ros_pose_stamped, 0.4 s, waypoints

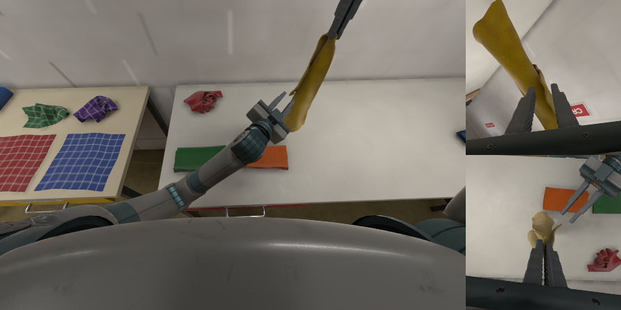R 596 -266 1323, 0 0 -100, 7 100 0, 4. L 550 -186 1138, 82 -56 -15, 56 72 41, 30. Base. Head 0 62. Camera 120 -2 1547, 47 0 -88, 0 -100 0
right_pose: {position: {x: 0.5958, y: -0.2664, z: 1.3233}, orientation: {x: -0.037, y: -0.999, z: 0.000, w: 0.002}}
right_gripper: {position: 0.0042}
left_pose: {position: {x: 0.5496, y: -0.1860, z: 1.1380}, orientation: {x: 0.373, y: 0.660, z: -0.054, w: 0.649}}
left_gripper: {position: 0.0299}
base: {forward: 0.0000, left: 0.0000, turn_left: 0.000}
head: {pan: 0.000, tilt: 1.082}

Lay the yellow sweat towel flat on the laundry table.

right_pose: {position: {x: 0.5956, y: -0.2666, z: 1.3236}, orientation: {x: -0.038, y: -0.999, z: 0.000, w: 0.002}}
right_gripper: {position: 0.0019}
left_pose: {position: {x: 0.5909, y: -0.2096, z: 1.1330}, orientation: {x: 0.373, y: 0.660, z: -0.054, w: 0.649}}
